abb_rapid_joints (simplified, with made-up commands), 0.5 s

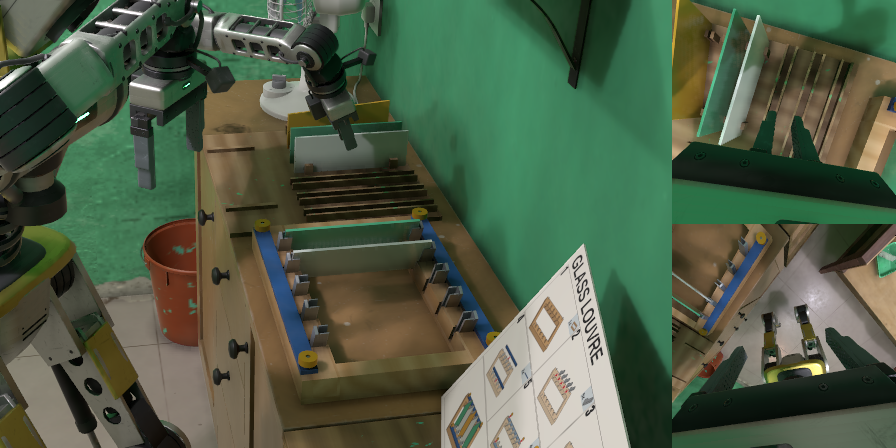R joints 125 21 -83 111 128 -95 94, 278 -24 326, 0 0 -100, 0 -100 0, 110. L joints 118 109 -115 120 -121 90 51, 303 546 124, 18 37 -91, 66 -73 -17, 23. Torso joints 379. Base. Camera 908 -1083 941, -31 81 -50, 92 38 5
T_ROB_R: MoveAbsJ [125.0,21.1,-83.2,111.3,127.7,-94.9,93.9], v10, fine, tool0;
T_ROB_R: g_MoveTo 110.0;
T_ROB_L: MoveAbsJ [118.4,109.5,-115.1,119.8,-120.6,90.0,51.1], v10, fine, tool0;
T_ROB_L: g_MoveTo 22.5;
Set_torso [378.6];
Set_base [0.0,0.0,0.0];

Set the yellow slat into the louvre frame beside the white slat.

T_ROB_R: MoveAbsJ [125.2,21.1,-83.1,111.1,127.8,-95.2,93.8], v10, fine, tool0;
T_ROB_L: MoveAbsJ [119.0,120.3,-107.3,101.5,-116.3,82.5,25.8], v300, fine, tool0;
Set_torso [376.9];
Set_base [-0.2,0.0,0.0];
